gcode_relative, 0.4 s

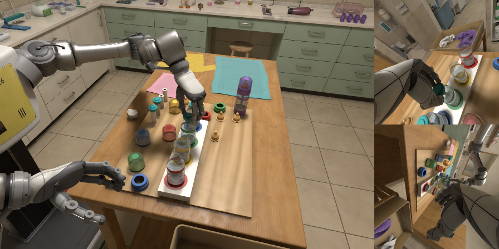R 619 -150 1052, 90 10 -42, -18 97 -16, 78, tips 11 4 134, 25 98 136, 6 98 135, -11 99 131. L 671 237 1019, 0 0 -100, -89 46 0, 31, tips 14 -26 134, 25 -73 135, 6 -73 135, -11 -46 61. Base. Camera 858 -357 1499, -24 73 -64, 94 33 2

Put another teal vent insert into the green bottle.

T1 G91 G1 X0.0 Y0.0 Z0.0 A0.0 B0.0 C0.0 S77.6
T2 G91 G1 X0.1 Y-0.5 Z-10.6 A0.0 B0.0 C0.0 S16.6
T2 M100 (thumb) -1.0 0.0 0.0
